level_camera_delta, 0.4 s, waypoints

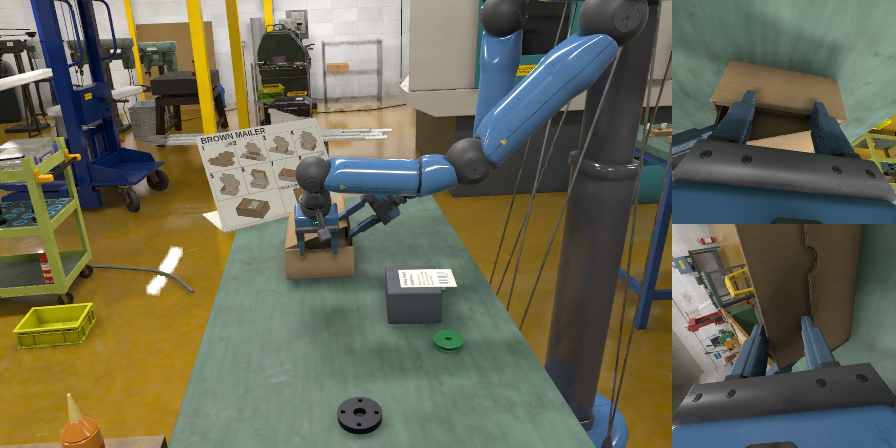R 11 501 1204, -84 55 -3, 55 84 2, 42. L -62 528 1131, -2 92 38, -100 0 -4, 66. Base. Camera 616, -1 38 92, 100 4 0

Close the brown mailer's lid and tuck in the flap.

R502502499502500459499 L501509501499500499501 B500500500
